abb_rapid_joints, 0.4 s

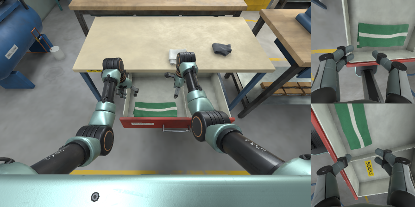R joints 40 -11 54 -6 -93 18, 617 -120 850, 2 5 -100, 98 -20 0, 56, tips 0 -37 146, 12 36 147, -12 36 146. L joints 31 -7 70 2 -98 91, 588 151 851, 5 -13 -99, -5 -99 13, 43, tips 0 31 146, 12 -29 147, -12 -29 147. Torso joints 762. Base. Head 0 58. Camera 123 0 1509, 53 0 -85, 0 -100 0
T_ROB_R: MoveAbsJ [40.2,-11.4,53.9,-5.8,-93.2,18.2], vmax, fine, tool0;
T_ROB_R: g_MoveTo 55.5;
T_ROB_R: Set_thumb [0.0,-36.9,145.7];
T_ROB_R: Set_index [11.5,35.7,146.7];
T_ROB_R: Set_middle [-11.5,35.7,146.4];
T_ROB_L: MoveAbsJ [31.0,-7.0,69.9,1.6,-97.8,91.1], vmax, fine, tool0;
T_ROB_L: g_MoveTo 42.9;
T_ROB_L: Set_thumb [0.0,30.6,145.7];
T_ROB_L: Set_index [11.5,-29.4,146.7];
T_ROB_L: Set_middle [-11.5,-29.4,146.8];
Set_torso [761.9];
Set_base [0.0,0.0,0.0];
Set_head [0.1,58.0];

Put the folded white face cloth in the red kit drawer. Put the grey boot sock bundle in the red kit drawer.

T_ROB_R: MoveAbsJ [43.0,-11.9,51.7,-9.0,-95.2,-24.6], vmax, fine, tool0;
T_ROB_R: g_MoveTo 56.1;
T_ROB_R: Set_thumb [0.0,-37.3,145.8];
T_ROB_R: Set_index [11.5,36.0,146.7];
T_ROB_R: Set_middle [-11.5,36.0,146.4];
T_ROB_L: MoveAbsJ [30.4,-4.5,73.9,2.9,-102.4,89.2], vmax, fine, tool0;
T_ROB_L: g_MoveTo 43.1;
T_ROB_L: Set_thumb [0.0,30.7,145.6];
T_ROB_L: Set_index [11.5,-29.5,146.6];
T_ROB_L: Set_middle [-11.5,-30.0,146.7];
